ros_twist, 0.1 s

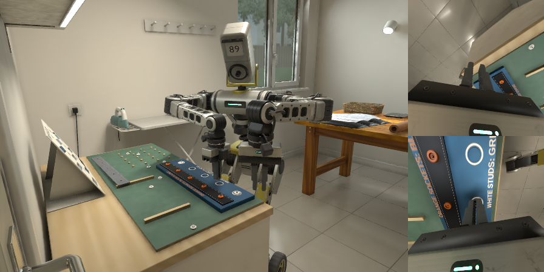R 418 98 854, 0 0 -100, -99 15 0, 5. L 555 335 931, 0 0 -100, 37 -93 0, 14. Base. Camera 1158 608 1245, -77 -59 -25, -60 80 -4

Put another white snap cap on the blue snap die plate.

right_twist: {linear: {x: 0.000, y: 0.015, z: -0.021}, angular: {x: 0.00, y: 0.00, z: 0.00}}
right_gripper: {position: 0.000}
left_twist: {linear: {x: 0.000, y: 0.000, z: 0.000}, angular: {x: 0.00, y: 0.00, z: 0.00}}
left_gripper: {position: 0.014}
cmd_vel: {linear: {x: 0.000, y: 0.000}, angular: {z: 0.00}}
